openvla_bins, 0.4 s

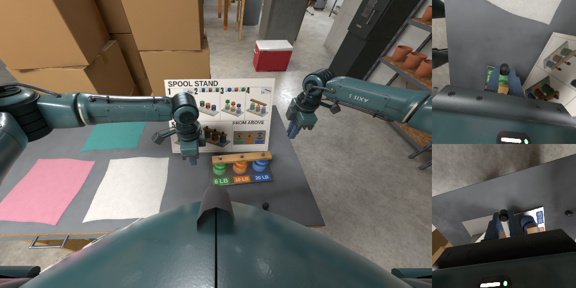R 284 -42 621, 0 62 78, 0 78 -62, 18. L -77 49 557, 0 64 77, -10 -76 64, 19. Base. Head 0 50. Camera 1388, 0 -64 -77

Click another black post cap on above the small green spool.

105 143 108 128 128 128 1 154 113 121 130 128 128 1 128 128 128 128 128
